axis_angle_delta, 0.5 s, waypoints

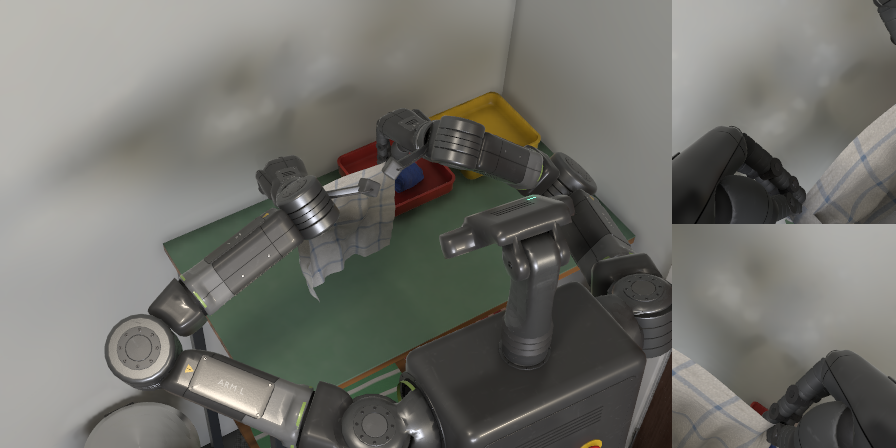R 499 -53 301, 28 3 -96, 96 10 28, 0, tips 15 41 125, 26 48 125, 8 49 126, -10 43 56, -22 42 51. L 489 130 300, 29 -5 -96, -94 14 -30, 0, tips 17 -44 125, 25 -49 125, 8 -49 127, -10 -43 56, -22 -42 51. Base. Camera -581 574 1588, 58 -29 -76, -45 -89 -1

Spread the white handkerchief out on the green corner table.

right position: -2.7 1.3 -6.0; rotation: -0.09 1.00 -0.03 11.8; thumb: 0.2 2.5 -1.1; index: -0.6 -1.2 -0.5; middle: -0.3 -1.2 -0.7; ring: 0.0 0.0 0.0; little: 0.0 0.0 0.0
left position: -2.7 1.3 -6.0; rotation: 0.20 0.98 0.01 12.6; thumb: 0.0 -2.5 -1.1; index: -0.5 1.2 -0.5; middle: -0.3 1.4 -0.8; ring: 0.0 0.0 0.0; little: 0.0 0.0 0.0
base: 0.0 0.1 0.0
